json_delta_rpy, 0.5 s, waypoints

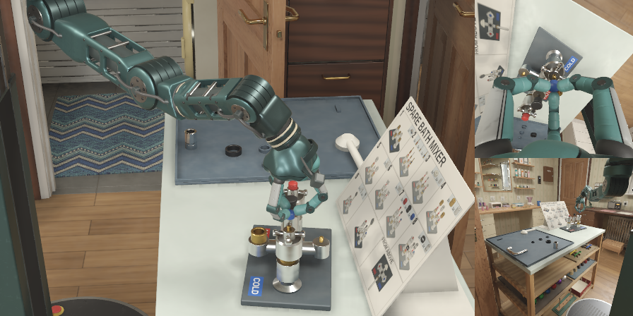R 565 -435 177, 0 0 -100, -100 8 0, 13, tips 0 -15 136, 13 7 136, -13 7 136. Base. Camera 468 -1632 956, 0 88 -48, 100 -1 -1

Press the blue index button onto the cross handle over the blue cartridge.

{"arm": {"position": {"x": -0.1, "y": -0.4, "z": -18.2}, "grip": 0.00, "thumb": {"thumb_x": 0.0, "thumb_y": 4.4, "thumb_z": -2.7}, "index": {"index_x": -6.0, "index_y": -6.0, "index_z": -5.0}, "middle": {"middle_x": 6.0, "middle_y": -6.0, "middle_z": -5.0}}, "base": {"forward": -0.1, "left": 0.0, "turn_left": 0.0}}
